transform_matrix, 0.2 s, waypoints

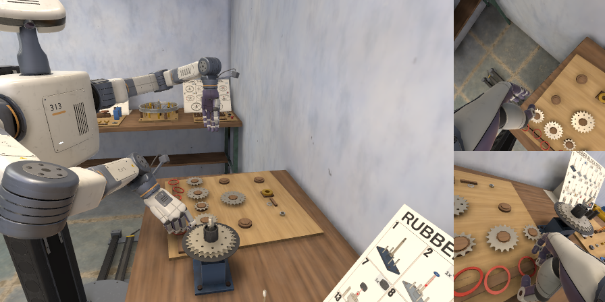R 462 -42 28, 7 20 -98, 94 -33 0, 29, tips 16 17 107, 16 78 107, 6 44 74, -10 40 66, -22 39 60. L 469 364 239, 14 -66 -74, 13 -73 67, 31, tips 24 -57 117, 21 -103 125, 4 -103 125, -12 -104 122, -28 -102 103. Base. Camera 734 -654 526, -19 91 -36, 98 21 0
right matrix: 0.327 0.942 0.068 0.462 0.922 -0.334 0.196 -0.042 0.207 -0.001 -0.978 0.028; gripper: 0.029; thumb: 0.016 0.017 0.107; index: 0.016 0.078 0.107; middle: 0.006 0.044 0.074; ring: -0.010 0.040 0.066; little: -0.022 0.039 0.060
left matrix: 0.981 0.128 0.143 0.469 0.191 -0.729 -0.658 0.364 0.020 0.673 -0.739 0.239; gripper: 0.031; thumb: 0.024 -0.057 0.117; index: 0.021 -0.103 0.125; middle: 0.004 -0.103 0.125; ring: -0.012 -0.104 0.122; little: -0.028 -0.102 0.103
base: 0.000 0.000 0.000

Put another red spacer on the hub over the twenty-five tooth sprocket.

right matrix: 0.327 0.943 0.063 0.463 0.924 -0.333 0.188 -0.041 0.198 -0.003 -0.980 0.013; thumb: 0.016 0.017 0.106
left matrix: 0.981 0.128 0.143 0.469 0.191 -0.729 -0.658 0.363 0.020 0.673 -0.739 0.239; ring: -0.013 -0.104 0.122; little: -0.028 -0.102 0.104
